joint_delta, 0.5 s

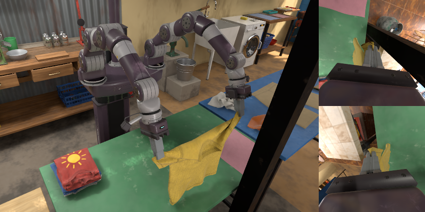R joints 4 37 21 58 3 42 -96, 653 -220 1161, 37 1 -93, -93 -1 -37, 3. L joints 3 45 3 71 1 38 -94, 654 217 1167, 38 0 -92, 92 0 38, 3. Torso joints 857. Base. Camera 1072 -572 1709, -65 53 -55, 60 80 6

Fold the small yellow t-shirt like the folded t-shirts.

R500500502502499496500497 L500500502502500496499497 T501
